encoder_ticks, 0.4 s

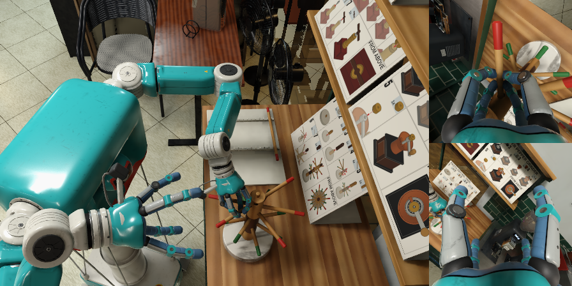R joints 80 74 -13 119 -94 72 -49, 422 -203 1489, 78 58 -24, 58 -81 -8, 126, tips 0 -73 123, 72 0 123, 0 72 123, -72 0 123. L joints 80 41 -65 113 61 -72 95, 486 25 1112, 49 -37 -79, -87 -18 -45, 13, tips 0 12 123, 15 0 123, 0 -14 122, -13 0 122. Torso joints 525. Base. Camera 543 -460 2054, -17 59 -79, 95 31 2
2959,2887,1906,3400,977,2870,1492,126,0,-73,123,72,0,123,0,72,123,-72,0,123,2962,2520,1312,3330,2744,1232,3130,13,0,12,123,15,0,123,0,-14,122,-13,0,122,525,0,0,2048

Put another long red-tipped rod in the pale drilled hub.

2959,2887,1906,3400,977,2870,1491,126,0,-73,123,72,0,123,0,72,123,-72,0,123,2963,2516,1311,3331,2740,1230,3134,0,0,-4,114,-7,0,110,3,7,109,5,0,110,525,0,0,2048
